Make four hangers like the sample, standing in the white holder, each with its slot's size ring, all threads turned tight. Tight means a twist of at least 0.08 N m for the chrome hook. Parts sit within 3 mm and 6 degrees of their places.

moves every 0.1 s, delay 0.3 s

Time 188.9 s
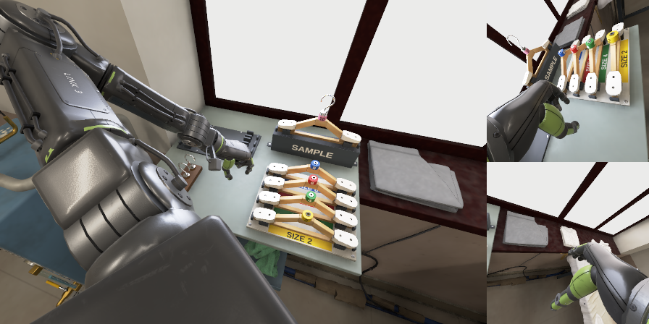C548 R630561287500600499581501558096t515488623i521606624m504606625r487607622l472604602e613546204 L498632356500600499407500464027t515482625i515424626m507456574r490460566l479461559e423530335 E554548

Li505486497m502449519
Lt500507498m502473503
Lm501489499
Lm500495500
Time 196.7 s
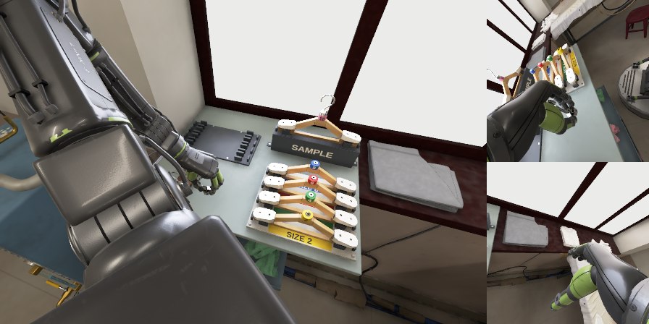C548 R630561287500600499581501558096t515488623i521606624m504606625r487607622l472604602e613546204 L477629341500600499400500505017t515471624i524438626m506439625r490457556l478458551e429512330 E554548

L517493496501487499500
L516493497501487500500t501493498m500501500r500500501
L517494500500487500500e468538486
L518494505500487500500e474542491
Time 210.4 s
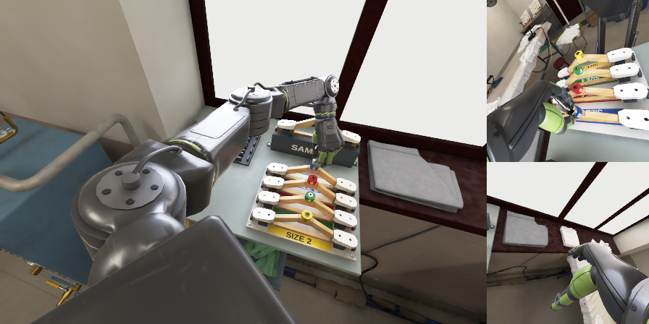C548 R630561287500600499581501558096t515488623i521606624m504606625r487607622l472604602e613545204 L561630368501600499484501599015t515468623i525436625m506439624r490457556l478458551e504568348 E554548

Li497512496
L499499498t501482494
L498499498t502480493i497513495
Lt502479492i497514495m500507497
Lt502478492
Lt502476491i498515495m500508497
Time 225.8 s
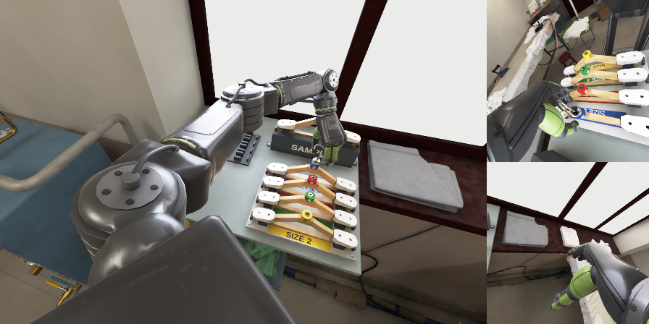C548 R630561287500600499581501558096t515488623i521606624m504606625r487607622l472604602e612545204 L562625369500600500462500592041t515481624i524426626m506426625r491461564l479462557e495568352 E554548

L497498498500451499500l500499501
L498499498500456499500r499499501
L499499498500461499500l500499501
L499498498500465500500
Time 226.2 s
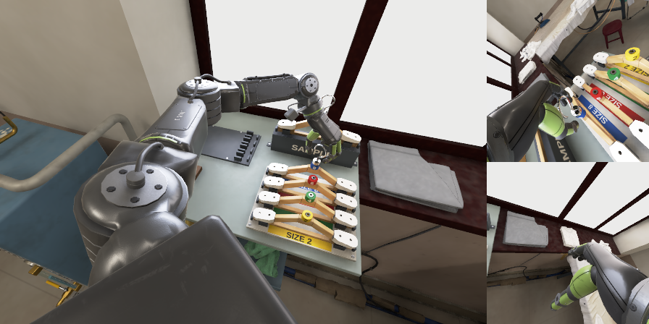C548 R630561287500600499581501558096t515488623i521606624m504606625r487607622l472604602e613545203 L561625369499600500410499543041t515481624i524426626m506426625r491461565l479462559e472567355 E554548

L498498498499466500500
L498499498499466500500
L499499497500465500500
L499498497501464500500
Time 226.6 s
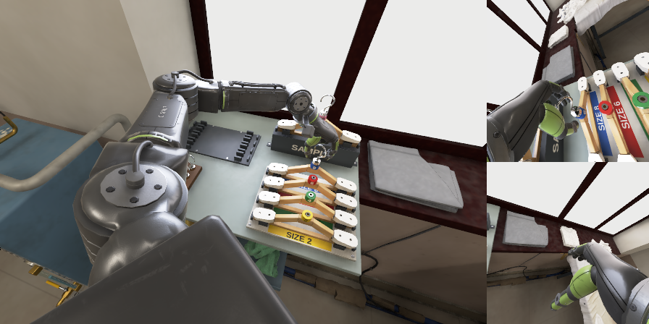C548 R630561287500600499581501558096t515488623i521606624m504606625r487607622l472604602e613546204 L560625369499600499401499489041t515481624i524426626m506426625r490460566l479461560e463564355 E554548

L499499497501460499500
L499498498501456499500
L500498498500451500500e531507501
L500499497500447500500
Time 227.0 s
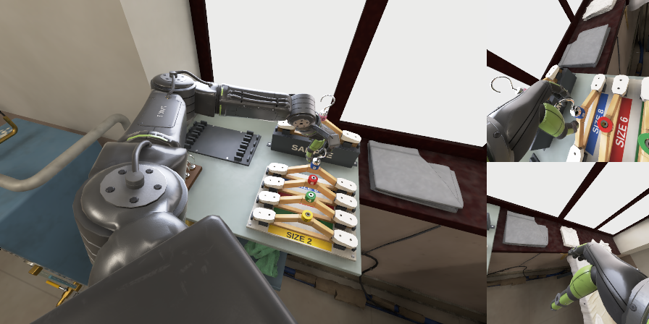C548 R630561287500600499581501558096t515488623i521606624m504606625r487607622l472604602e613546204 L560625368500600499421499438041t515481624i524426626m506426625r490460566l479461560e464565355 E554548

L501499497500446500500
L501499496500446501500
L500501497500452501500e546509490
L501504498500461501500
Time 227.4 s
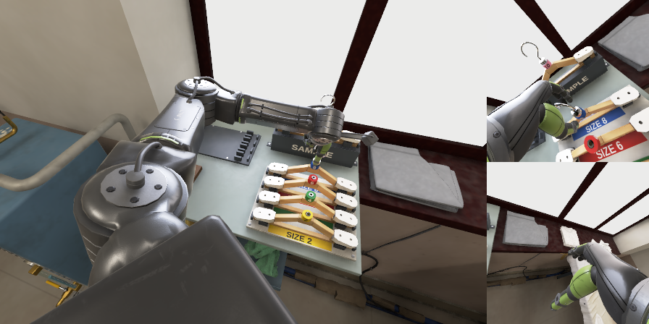C548 R630561287500600499581501558096t515488623i521606624m504606625r487607622l472604602e613545204 L560625368501600499487499401041t515481624i524426626m506426625r490460566l479461560e480569355 E554548

L501507499500476501500
L500510499
L499507500500499500500
L499502500
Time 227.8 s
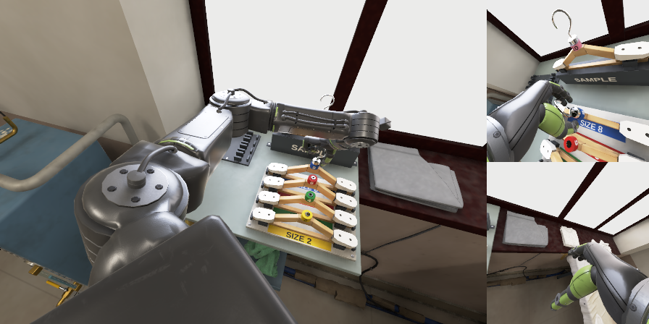C548 R630561287500600499581501558096t515488623i521606624m504606625r487607622l472604602e612545204 L560627367500600499543500410041t515481624i524426626m506426625r490460566l479461560e494573351 E554548

hold
hold
L500500499t500497500i500504500m500503500
L500501499t500489500i500513500m500512500
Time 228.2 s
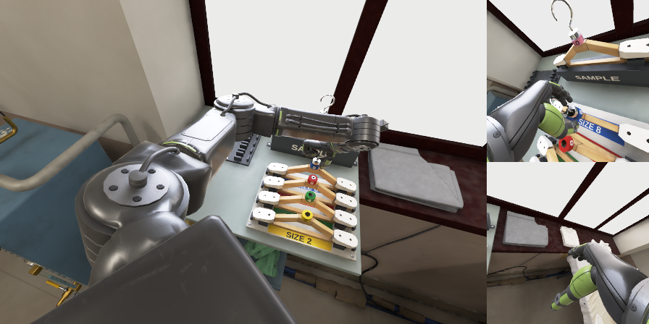C548 R630561287500600499581501558096t515488623i521606624m504606625r487607622l472604602e613545204 L560629368500600499544499410041t515481624i524426626m506426625r490460566l479461560e495574350 E554548

Lt500489500i500513500
L499499499500502500500t500490501i500507500m500511500
L499499499500516500500t500496501i500504500m500505500
L499500499500533500500t501490496i499508497m500505497r500500499l500500499
L499500500500545500500t502478491i498514495m500509494r500500497l500500497e465490510
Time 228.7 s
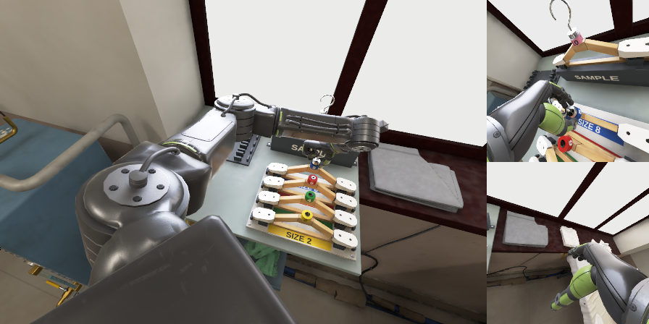C548 R630561287500600499581501558096t515488623i521606624m504606625r487607622l472604602e613545204 L561630368500600499543499410021t515472624i524437626m506437625r490460566l479461560e495574350 E554548

L499500500500551500500t502473489i497515494m499511494l501500497
L499499500500553500500t503470487i497516494m499512494r500500497
L499499499500553500500t503466484i496518492m499515493r500500497l501499498e460488504
L500499499500550500500t503465484i496521492m500517493l501499498
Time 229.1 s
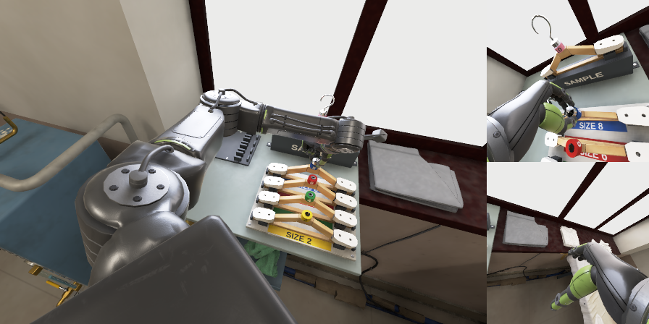C548 R630561287500600499581501558096t515488623i521606624m504606625r487607622l472604602e613545204 L561630368499600499491499400017t516471624i524439625m506439624r490460564l478461558e480570354 E554548

L500499499499546500500t503467485i496521492r500500497l500500498e478487501
L500499500499541500500t503468486i497520492m500516493l500500498
L500499500500536499500t503470487i497518493m499514493r500499497l500500498
L500499500500532499500t502473489i497516494m498512494r500499497l500499498
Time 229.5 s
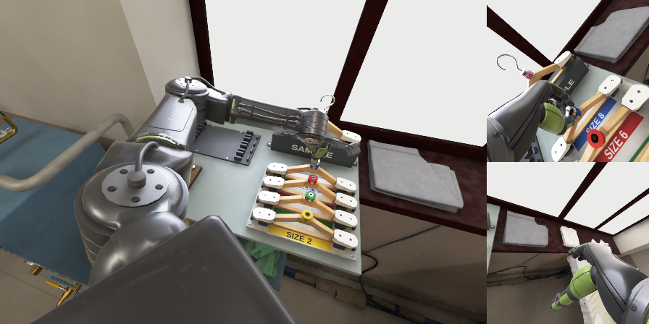C548 R630561287500600499581501558096t515488623i521606624m504606625r487607622l472604602e613545204 L561630368499600500424499435016t515470624i524439625m506439625r490460561l479460555e466565356 E554548

L500499500500532500500t502476491i497514495m498511495l500499498
L500499499500532500500t502478492i497513495m499510496r500499498
L500499499500533500500t502479493m500509497l500499499
L500499498500534500500i498513496r500499499
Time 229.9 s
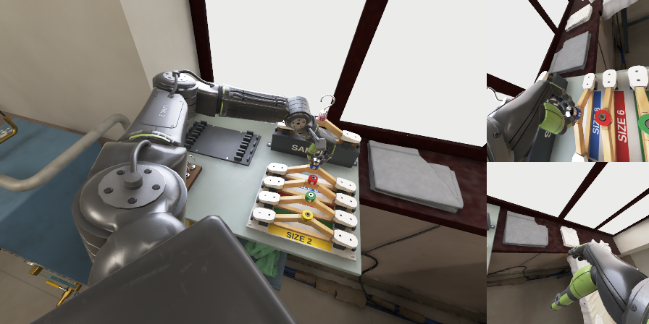C548 R630561287500600499581501558096t515488623i521606624m504606625r487607622l472604602e613546204 L561630368500600499401500483016t515470624i524439626m506439625r490459558l478459552e464563356 E554548

L501499498500538500500r500498499
L501499498500544500500
L501500498501548500500
L500500497501551500500
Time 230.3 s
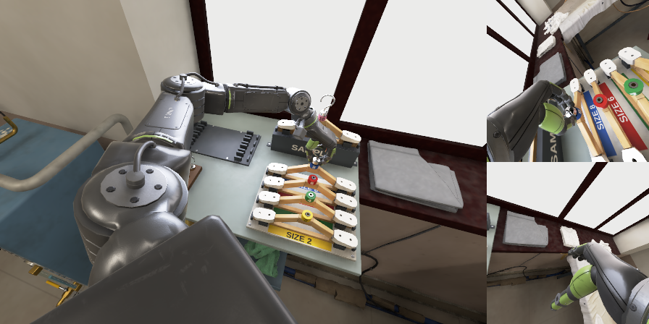C548 R630561287500600499581501558096t515488623i521606624m504606625r487607622l472604602e613546204 L561630368500600499406500533016t515471624i525440626m505440625r490458556l478458551e472567355 E554548

L500499497500549500500t502479493i497511496m500507497
L501499498500542501500t502480494
L500499498501529501500
L500499498501513500500
